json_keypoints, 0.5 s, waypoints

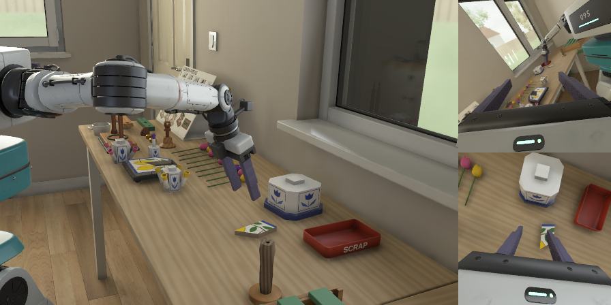R 264 -636 97, 30 -22 -93, -60 -80 -1, 64. L 454 158 310, -13 -99 -7, -90 14 -40, 128. Base. Camera -767 -888 521, 92 26 -30, 28 -96 2
{"right": {"points": [227.1, -610.1, 208.2, 288.9, -602.6, 97.3, 238.3, -670.2, 96.6]}, "left": {"points": [468.6, 277.1, 318.3, 386.7, 168.9, 280.2, 520.4, 147.8, 339.9]}, "base": [0.0, 0.0, 0.000]}

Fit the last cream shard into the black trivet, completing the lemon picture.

{"right": {"points": [196.2, -653.0, 166.0, 259.7, -645.6, 56.0, 212.4, -715.6, 56.4]}, "left": {"points": [468.5, 277.0, 318.8, 386.6, 168.8, 280.6, 520.4, 147.7, 340.4]}, "base": [-0.2, 0.0, 0.000]}
